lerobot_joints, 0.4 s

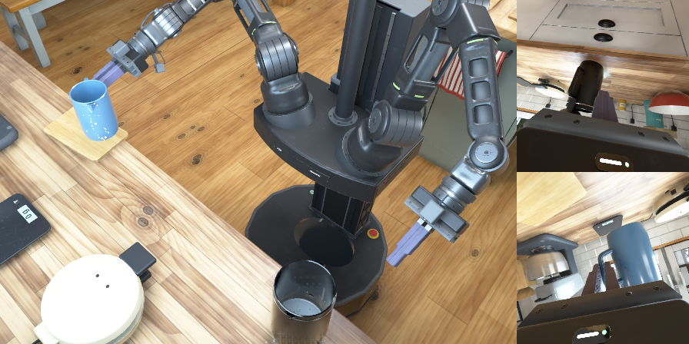R joints 124 58 121 134 -110 30 53, 521 -423 1126, 95 -7 -31, 10 99 9, 11. L joints 44 -29 -4 132 43 45 -91, 397 406 1088, 75 -13 -64, 18 98 0, 0. Torso joints 536. Camera 918 515 1900, -48 -43 -77, -68 74 0
{"right_j1.pos": 124.2, "right_j2.pos": 57.9, "right_j3.pos": 120.9, "right_j4.pos": 133.5, "right_j5.pos": -110.1, "right_j6.pos": 29.8, "right_j7.pos": 52.8, "right_grip.pos": 10, "left_j1.pos": 44.2, "left_j2.pos": -28.6, "left_j3.pos": -4.4, "left_j4.pos": 131.9, "left_j5.pos": 42.6, "left_j6.pos": 44.5, "left_j7.pos": -90.8, "left_grip.pos": 0, "t1.pos": 536.3}

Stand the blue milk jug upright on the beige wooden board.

{"right_j1.pos": 124.0, "right_j2.pos": 70.1, "right_j3.pos": 115.5, "right_j4.pos": 131.2, "right_j5.pos": -122.4, "right_j6.pos": 37.0, "right_j7.pos": 52.6, "right_grip.pos": 0, "left_j1.pos": 44.2, "left_j2.pos": -28.6, "left_j3.pos": -4.5, "left_j4.pos": 132.0, "left_j5.pos": 42.7, "left_j6.pos": 44.4, "left_j7.pos": -90.9, "left_grip.pos": 0, "t1.pos": 537.2}
